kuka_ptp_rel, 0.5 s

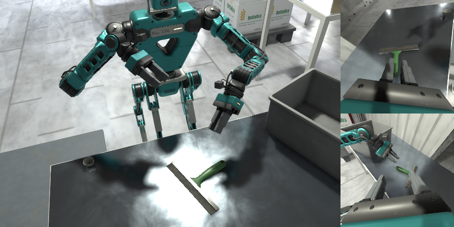R joints 61 49 -29 128 -107 77 3, 460 -125 1097, 63 58 -52, 76 -58 28, 65. L joints 64 26 -52 84 -109 59 -40, 614 25 955, 47 -65 -60, -88 -26 -40, 22. Torso joints 128. Camera 1256 -281 1671, -72 17 -67, 27 96 -6

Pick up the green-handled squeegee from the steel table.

L: PTP_REL {A1 -7.00, A2 -1.35, A3 2.72, A4 -5.77, A5 0.72, A6 -8.24, A7 7.28}
L: GRIP(78.8)
